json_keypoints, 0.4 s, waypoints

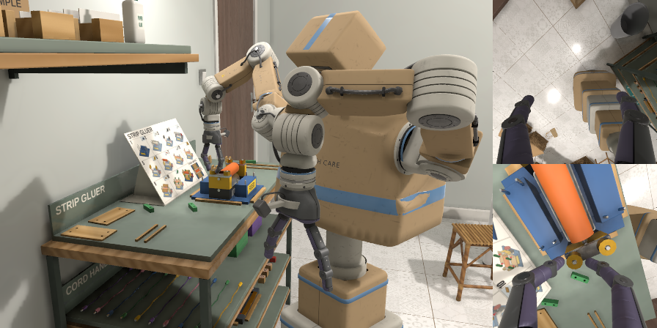R 31 -618 944, 0 1 -100, -13 99 1, 32, tips 0 -24 146, 0 24 147. L 391 219 995, 0 0 -100, 0 -100 0, 126, tips 0 75 146, 0 -74 147. Base. Camera 876 728 1354, -58 -78 -24, -80 60 -1
{"right": {"points": [31.1, -619.0, 1064.4, 34.5, -644.1, 944.2, 27.5, -592.6, 944.5], "thumb": [0.0, -24.4, 146.1], "index": [0.0, 24.2, 147.0]}, "left": {"points": [391.3, 219.4, 1114.9, 391.1, 146.4, 994.9, 391.0, 292.5, 995.0], "thumb": [0.0, 74.6, 146.0], "index": [0.0, -74.0, 146.6]}, "base": [0.0, 0.0, 0.000]}

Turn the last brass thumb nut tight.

{"right": {"points": [30.8, -618.9, 1064.0, 54.1, -631.4, 944.1, 8.6, -606.4, 943.9], "thumb": [0.0, -23.9, 146.0], "index": [0.0, 24.1, 147.0]}, "left": {"points": [391.6, 219.8, 1115.7, 391.5, 146.6, 995.8, 391.3, 292.7, 995.6]}, "base": [0.2, 0.1, 0.000]}
